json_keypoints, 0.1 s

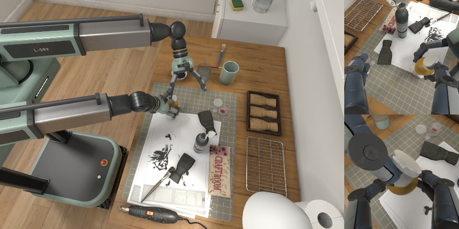R 650 248 100, 40 47 -79, 76 -64 0, 44, tips 0 -31 145, 12 29 146, -12 31 146. L 707 286 180, 31 -56 -77, -90 -42 -6, 126, tips 0 74 146, 12 -74 147, -12 -74 147. Camera 734 -198 875, -9 46 -88, 98 19 0
{"right": {"points": [602.1, 191.7, 194.3, 625.4, 269.0, 99.9, 674.3, 227.8, 99.9], "thumb": [0.0, -31.2, 145.1], "index": [11.5, 29.0, 146.3], "middle": [-11.5, 30.8, 146.3]}, "left": {"points": [669.6, 353.9, 272.0, 641.0, 255.5, 175.9, 773.1, 317.3, 184.3], "thumb": [0.0, 74.0, 146.2], "index": [11.5, -74.1, 146.5], "middle": [-11.5, -74.1, 146.5]}}

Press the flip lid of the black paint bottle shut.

{"right": {"points": [602.0, 191.8, 194.4, 631.1, 264.4, 100.1, 668.9, 232.4, 100.2], "thumb": [0.0, -12.3, 140.1], "index": [11.5, 14.0, 142.2], "middle": [-11.5, 14.8, 142.3]}, "left": {"points": [689.7, 354.3, 278.8, 661.2, 255.7, 182.9, 793.2, 317.8, 191.2], "thumb": [0.0, 75.0, 145.2]}}
